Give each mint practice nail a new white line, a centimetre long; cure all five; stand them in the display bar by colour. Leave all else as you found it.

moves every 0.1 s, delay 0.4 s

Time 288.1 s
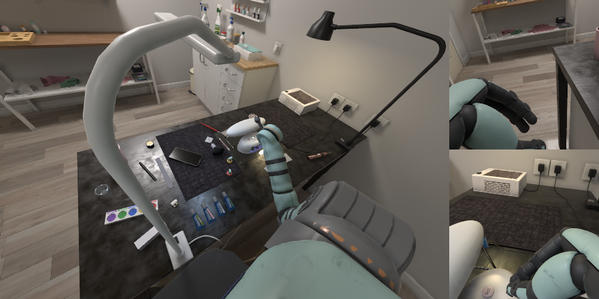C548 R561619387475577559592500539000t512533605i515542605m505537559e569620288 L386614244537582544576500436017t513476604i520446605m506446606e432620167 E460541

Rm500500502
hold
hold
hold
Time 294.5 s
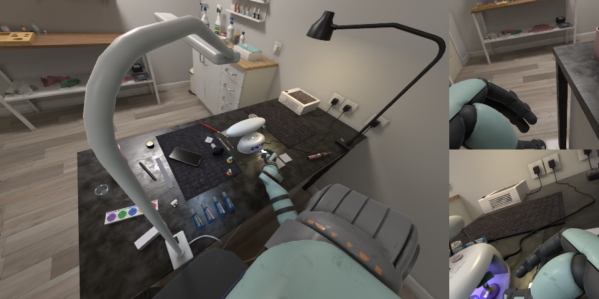C548 R564636376461539583591500542007t513526604i513555606m505537563e574622258 L386615244537582544576500436017t513476604i520446605m506446606e432620167 E460541

hold
hold
hold
hold
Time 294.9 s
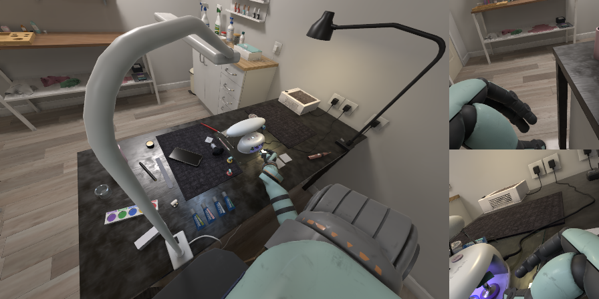C548 R564636376461539583591500542007t513526604i513555606m505537563e574622258 L386615244537582544576500436017t513476604i520446605m506446606e432620167 E460541

hold
hold
hold
hold
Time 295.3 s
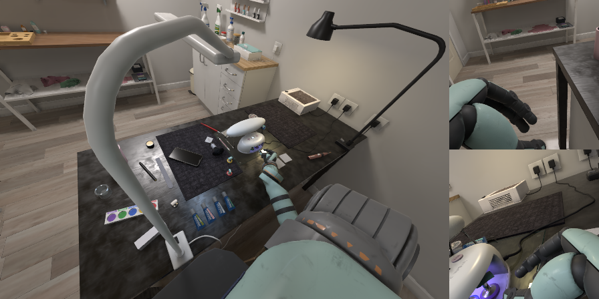C548 R564636376461539583591500542007t513526604i513555606m505537563e574622258 L386615244537582544576500436017t513476604i520446605m506446606e432620167 E460541

hold
hold
hold
hold
